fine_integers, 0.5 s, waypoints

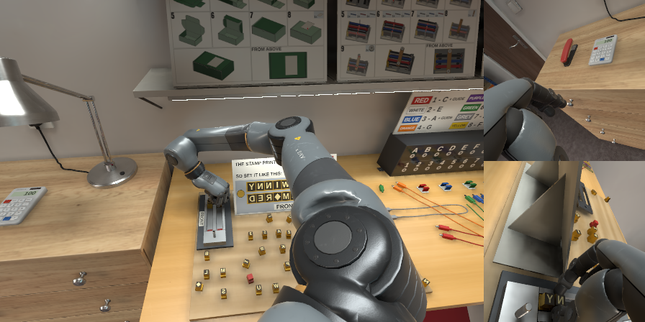R 489 -414 926, 1 0 -100, -94 -34 -1, 2, tips 15 33 123, 25 60 124, 6 45 63, -14 43 56. L 569 209 1183, 0 0 -100, -100 0 0, 96, tips 17 13 122, 29 -106 123, 6 -107 125, -18 -107 121. Base. Head -51 38. Camera 104 -67 1495, 50 -62 -61, -78 -63 0
48942,-41403,92598,-25736,17992,-123,247,1549,3348,12322,2465,5971,12450,560,4520,6316,-1358,4302,5636,56874,20878,118282,22198,-22225,-10,9600,1685,1264,12196,2906,-10597,12349,560,-10688,12460,-1799,-10703,12099,0,0,0,-8882,6556

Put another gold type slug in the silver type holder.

48953,-41412,94160,-25737,17987,-100,581,1649,3148,12322,2453,6150,12471,560,4529,6319,-1349,4311,5638,56901,20826,118286,22198,-22226,-13,9600,1684,1262,12196,2906,-10596,12349,560,-10688,12460,-1799,-10703,12098,4,-3,0,-8856,6556
